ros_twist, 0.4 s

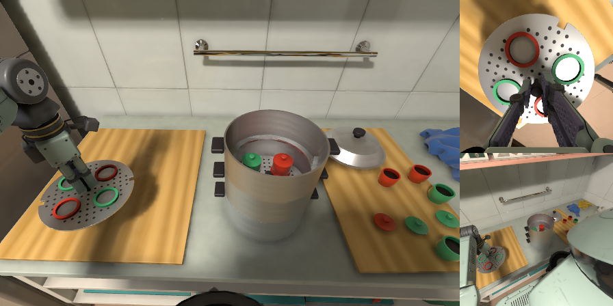R 603 293 159, 0 0 -100, -79 -61 0, 16. Base. Camera 238 -10 559, 72 -9 -69, -12 -99 0

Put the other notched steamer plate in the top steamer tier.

twist: {linear: {x: -0.008, y: -0.182, z: 0.148}, angular: {x: 0.02, y: -0.02, z: -0.18}}
gripper: {position: 0.000}
cmd_vel: {linear: {x: 0.000, y: 0.000}, angular: {z: 0.000}}
